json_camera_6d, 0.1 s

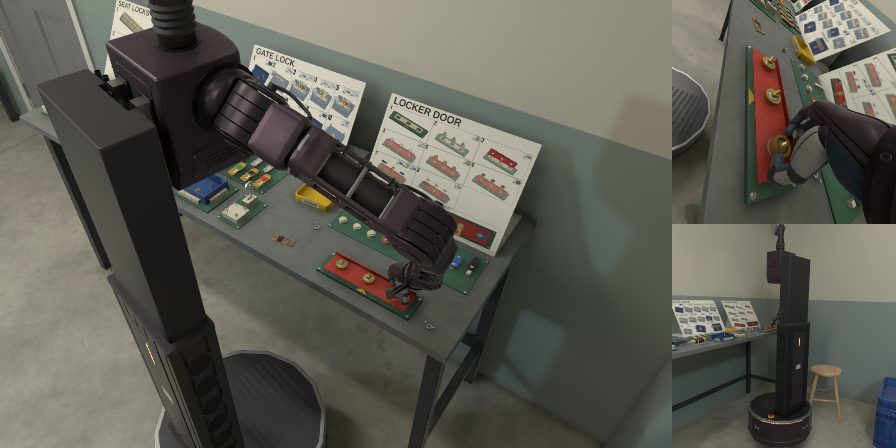R 144 162 1257, 2 72 70, -32 -65 68, 18, tips 14 18 91, 14 60 91, 6 37 59, -8 35 51, -18 32 46. Base. Camera 1803, 0 -73 -68
{"arm": {"position": [0.144, 0.162, 1.257], "rotation": [-0.946, 0.240, -0.220, -0.325, -0.653, 0.684], "gripper": 0.018, "thumb": [0.014, 0.018, 0.091], "index": [0.014, 0.060, 0.091], "middle": [0.006, 0.037, 0.059], "ring": [-0.008, 0.035, 0.051], "little": [-0.018, 0.032, 0.046]}, "base": [0.000, 0.000, 0.000]}

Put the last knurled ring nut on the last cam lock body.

{"arm": {"position": [0.145, 0.162, 1.256], "rotation": [-0.921, 0.264, -0.287, -0.390, -0.634, 0.667], "gripper": 0.018, "thumb": [0.013, 0.019, 0.090], "index": [0.014, 0.060, 0.091], "middle": [0.006, 0.037, 0.061], "ring": [-0.008, 0.034, 0.053], "little": [-0.018, 0.033, 0.047]}, "base": [0.000, 0.000, 0.000]}
